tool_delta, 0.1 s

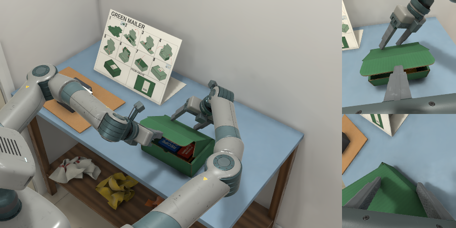R 55 1141 1199, -45 81 38, 86 51 -5, 90. L -42 1047 1040, 49 67 56, 77 -4 -64, 0. Base. Camera 1237, 0 67 74, 100 0 0

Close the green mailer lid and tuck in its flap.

R497498503500498501499 L481499519500483499500 B500500500
